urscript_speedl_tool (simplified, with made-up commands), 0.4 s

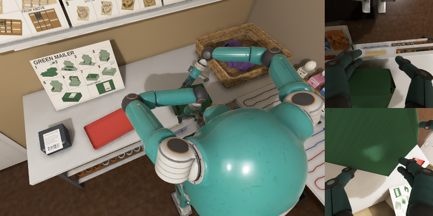R 149 852 716, -43 85 -31, -42 -49 -77, 94, tips 0 -59 145, 12 52 146, -12 52 146. L 156 894 529, -9 100 4, -94 -7 -32, 76, tips 0 47 145, 12 -46 146, -12 -46 147. Base. Camera 936, 1 83 56, 100 -2 0

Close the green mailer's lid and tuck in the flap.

right: speedl(in_tool([-0.008, -0.003, -0.009, -0.17, -0.02, 0.16]), a=5)
right: rq_move(99)
right: set_thumb([0.000, 0.010, 0.001])
right: set_index([0.000, 0.000, 0.000])
right: set_middle([0.000, 0.000, 0.000])
left: speedl(in_tool([-0.036, 0.005, -0.061, 0.00, 0.00, 0.00]), a=5)
left: rq_move(101)
left: set_thumb([0.000, 0.000, 0.000])
left: set_index([0.000, 0.000, 0.000])
left: set_middle([0.000, 0.000, 0.000])
set_base([0.000, 0.000, 0.000])
